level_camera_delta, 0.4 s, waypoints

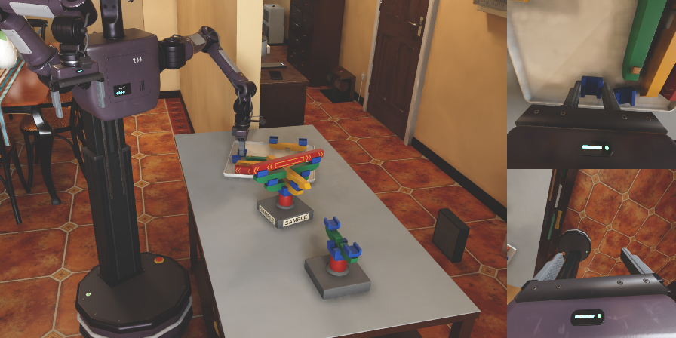R -455 481 1261, 1 100 0, -73 1 -68, 110. L -27 947 1991, 0 100 0, -10 0 -99, 37. Base. Camera 977, 1 46 89, 100 -2 0

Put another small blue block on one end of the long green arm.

R500500500500500501500 L500480500501501500463 B501500500
